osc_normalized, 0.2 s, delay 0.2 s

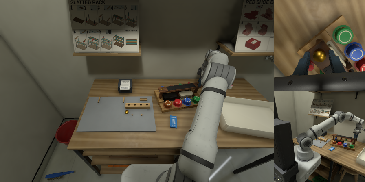R 701 -328 147, 0 0 -100, -92 38 0, 41. Base. Head 0 44. Camera 6 150 733, 72 0 -69, 0 -100 0

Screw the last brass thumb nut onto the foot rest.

[-0.005, 0.011, 0.110, 0.000, 0.000, 0.013, 0.26, 0.000, 0.000, 0.000, 0.000, 0.000]
